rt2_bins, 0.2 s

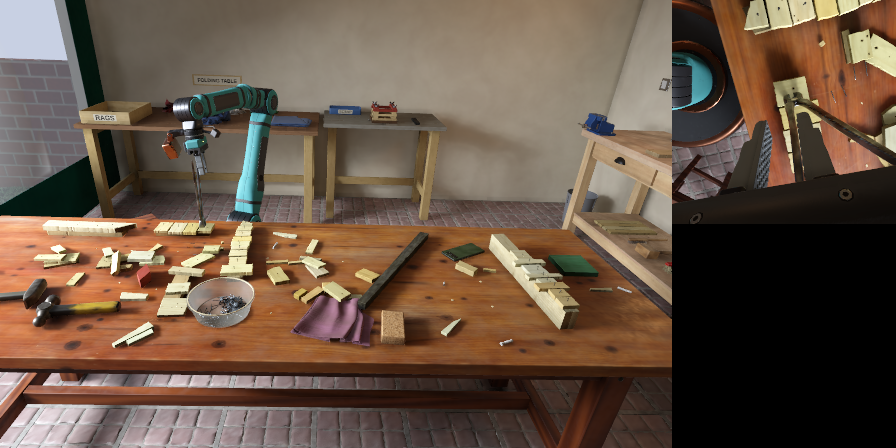R 369 -73 1018, 9 15 -98, 100 2 9, 24. Base. Camera 1882 379 1543, -90 3 -44, 2 100 4

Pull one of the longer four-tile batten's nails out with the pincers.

0 128 136 130 128 128 128 199 128 128 128
